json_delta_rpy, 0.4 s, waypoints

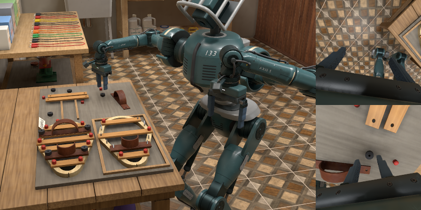R 201 -580 75, 1 0 -100, 2 -100 0, 42. L 380 342 274, 0 0 -100, 0 -100 0, 110. Base. Camera 1371 1055 855, -63 -66 -41, -72 69 0

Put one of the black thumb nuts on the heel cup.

{"right": {"position": {"x": -2.1, "y": -3.8, "z": -4.6}, "rotation": {"roll": -0.2, "pitch": 0.0, "yaw": 0.1}}, "left": {"position": {"x": 0.0, "y": 0.0, "z": -0.3}, "rotation": {"roll": 0.2, "pitch": 0.2, "yaw": 0.0}}, "base": {"forward": 0.0, "left": -0.1, "turn_left": 0.0}}
